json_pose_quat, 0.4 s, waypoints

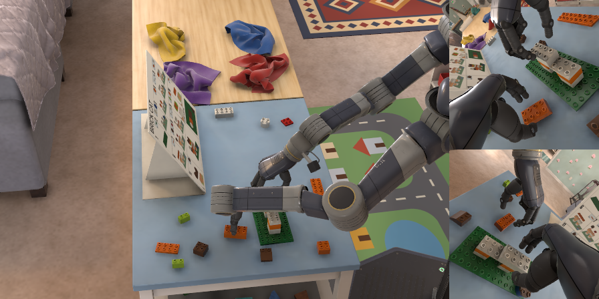R 487 207 849, 0 1 -100, 88 47 1, 43, tips 15 17 124, 23 75 126, 6 75 125, -10 42 60, -22 40 54. L 560 317 814, 0 0 -100, -21 98 0, 47, tips 15 -15 124, 23 -77 126, 6 -78 125, -9 -40 66, -21 -39 59. Base. Camera 182 1436 2138, 25 -70 -66, -94 -33 -1
{"right": {"position": [0.487, 0.207, 0.849], "rotation": [0.000, 0.512, 0.859, 0.003], "gripper": 0.043, "thumb": [0.015, 0.017, 0.124], "index": [0.023, 0.075, 0.126], "middle": [0.006, 0.075, 0.125], "ring": [-0.010, 0.042, 0.060], "little": [-0.022, 0.040, 0.054]}, "left": {"position": [0.560, 0.317, 0.814], "rotation": [0.001, 0.108, -0.994, 0.000], "gripper": 0.047, "thumb": [0.015, -0.015, 0.124], "index": [0.023, -0.077, 0.126], "middle": [0.006, -0.078, 0.125], "ring": [-0.009, -0.040, 0.066], "little": [-0.021, -0.039, 0.059]}, "base": [0.000, 0.000, 0.000]}

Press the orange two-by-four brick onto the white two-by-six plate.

{"right": {"position": [0.427, 0.146, 0.859], "rotation": [0.000, 0.520, 0.854, 0.000], "index": [0.023, 0.076, 0.126], "middle": [0.006, 0.076, 0.125], "ring": [-0.010, 0.041, 0.065], "little": [-0.022, 0.040, 0.057]}, "left": {"position": [0.560, 0.316, 0.811], "rotation": [-0.001, 0.108, -0.994, 0.000], "gripper": 0.040, "thumb": [0.015, -0.020, 0.124], "index": [0.024, -0.074, 0.126], "middle": [0.006, -0.074, 0.125], "ring": [-0.009, -0.040, 0.065]}}
